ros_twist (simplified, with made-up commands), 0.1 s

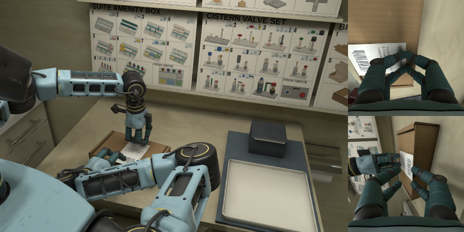R 427 22 98, 93 -3 -38, -37 2 -93, 19, tips 19 -18 131, 19 18 131, -19 18 131, -19 -17 131. L 573 17 78, 10 -1 -100, 99 -3 10, 0, tips 18 3 128, 19 -6 128, -19 -5 128, -19 4 129. Base. Camera -126 -350 690, 79 28 -55, 35 -94 2

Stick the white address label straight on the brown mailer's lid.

right_twist: {linear: {x: 0.000, y: 0.000, z: 0.000}, angular: {x: 0.00, y: 0.00, z: 0.00}}
right_gripper: {position: 0.020}
right_thumb: {thumb_x: 0.000, thumb_y: 0.000, thumb_z: 0.000}
right_index: {index_x: 0.000, index_y: 0.000, index_z: 0.000}
right_middle: {middle_x: 0.000, middle_y: 0.000, middle_z: 0.000}
right_ring: {ring_x: 0.000, ring_y: 0.000, ring_z: 0.000}
left_twist: {linear: {x: 0.000, y: 0.000, z: 0.000}, angular: {x: 0.00, y: 0.00, z: 0.00}}
left_gripper: {position: 0.000}
left_thumb: {thumb_x: 0.000, thumb_y: 0.000, thumb_z: 0.000}
left_index: {index_x: 0.000, index_y: 0.011, index_z: 0.000}
left_middle: {middle_x: 0.000, middle_y: 0.012, middle_z: 0.000}
left_ring: {ring_x: 0.000, ring_y: 0.000, ring_z: 0.000}
cmd_vel: {linear: {x: 0.000, y: 0.000}, angular: {z: 0.00}}
